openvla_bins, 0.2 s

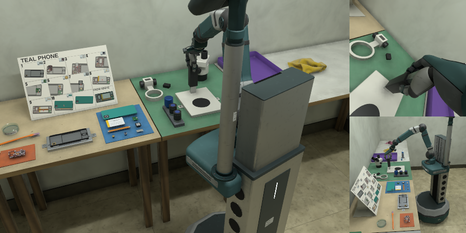R 87 -242 1766, 9 84 53, -34 -47 81, 27, tips 15 26 123, 21 68 125, 4 69 125. Base. Camera 947, -2 -83 -56

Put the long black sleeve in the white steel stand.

128 131 130 128 128 128 33 128 128 128 128 128 128 128 128 128 128 128 128
